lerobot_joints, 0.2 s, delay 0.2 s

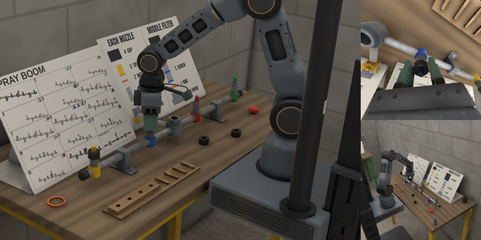R joints -23 14 118 0 49 165, 414 150 100, 0 0 -100, -62 78 0, 35. Torso joints 465. Base. Camera -529 1365 798, 52 -75 -41, -81 -59 5
{"j1.pos": -23.0, "j2.pos": 13.8, "j3.pos": 117.9, "j4.pos": -0.2, "j5.pos": 48.7, "j6.pos": 164.5, "grip.pos": 37, "t1.pos": 465.3, "forward.pos": 0.0, "left.pos": 0.0, "turn_left.pos": 0.0}

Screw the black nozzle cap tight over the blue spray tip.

{"j1.pos": -23.2, "j2.pos": 13.9, "j3.pos": 117.9, "j4.pos": -0.4, "j5.pos": 48.7, "j6.pos": 162.8, "grip.pos": 47, "t1.pos": 465.4, "forward.pos": 0.1, "left.pos": 0.0, "turn_left.pos": 0.0}
